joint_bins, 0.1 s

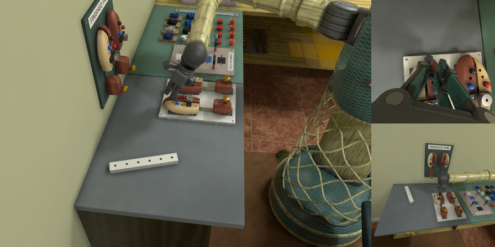R joints 103 87 71 119 -116 -93 107, 582 -621 85, 10 -41 -91, -97 -26 1, 14. Torso joints 590. Base. Camera 1328 98 953, -53 -46 -71, -66 75 2

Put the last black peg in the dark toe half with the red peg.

127 128 127 128 127 129 128 0 128 128 128 128
